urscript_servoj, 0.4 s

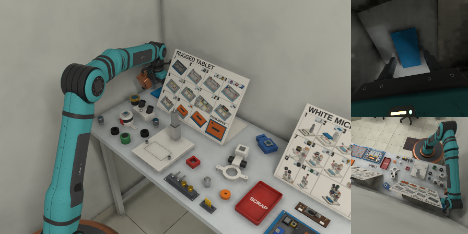R joints -27 27 81 1 71 -157, 824 391 27, 0 1 -100, 7 -100 -1, 72. Base. Camera 28 -745 934, 49 61 -62, 77 -64 -3
servoj([-0.4691, 0.4746, 1.4121, 0.0099, 1.2431, -2.7489])
rq_move(88)
set_base([0.000, 0.000, 0.0000])

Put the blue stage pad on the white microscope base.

servoj([-0.4701, 0.4788, 1.4243, 0.0095, 1.2249, -2.7482])
set_base([0.000, 0.000, 0.0001])
